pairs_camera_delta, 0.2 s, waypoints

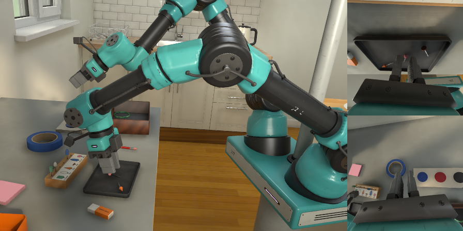R -334 -117 1059, -80 58 12, -13 -37 92, 13. L -181 148 890, 18 94 28, 29 -33 90, 17. Camera 509, 7 -93 -37

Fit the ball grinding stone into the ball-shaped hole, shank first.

R: rotation rx=+0.0 ry=+0.0 rz=+0.1 | L: position x=-10 y=-3 z=+2 rotation rx=+1.9 ry=-2.2 rz=+6.1
